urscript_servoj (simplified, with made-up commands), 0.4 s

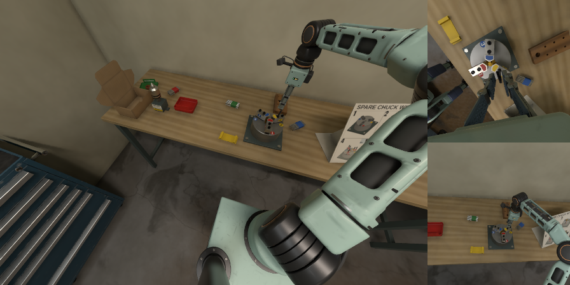R joints 37 51 66 81 -47 78 -48, 592 4 1050, 0 -1 -100, 98 -20 0, 20. Torso joints 393. Base. Camera -13 156 1516, 52 17 -84, 31 -95 0
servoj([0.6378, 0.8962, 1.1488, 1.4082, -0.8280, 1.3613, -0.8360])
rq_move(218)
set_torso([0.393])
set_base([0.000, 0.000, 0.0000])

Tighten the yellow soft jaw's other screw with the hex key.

servoj([0.6202, 0.8867, 1.1146, 1.3959, -0.8048, 1.3515, -0.6287])
rq_move(255)
set_torso([0.394])
